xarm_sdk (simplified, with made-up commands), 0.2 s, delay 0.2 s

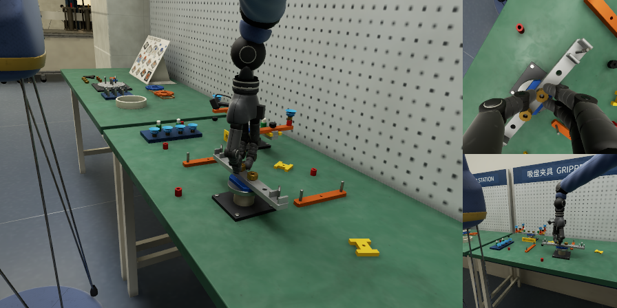R 561 -386 106, 1 0 -100, 81 59 0, 10, tips 0 -17 176, 15 15 178, -15 16 178. Base. Camera 152 -1046 446, 46 80 -38, 88 -48 6
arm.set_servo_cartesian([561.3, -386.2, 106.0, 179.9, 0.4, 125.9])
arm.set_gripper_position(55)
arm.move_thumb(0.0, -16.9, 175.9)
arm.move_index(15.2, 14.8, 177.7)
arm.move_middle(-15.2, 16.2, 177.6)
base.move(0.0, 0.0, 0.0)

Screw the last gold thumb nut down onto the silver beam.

arm.set_servo_cartesian([563.0, -386.6, 107.6, 180.0, 0.3, 125.1])
arm.set_gripper_position(34)
arm.move_thumb(0.0, -17.1, 176.0)
arm.move_index(15.2, 14.5, 177.7)
arm.move_middle(-15.2, 16.3, 177.6)
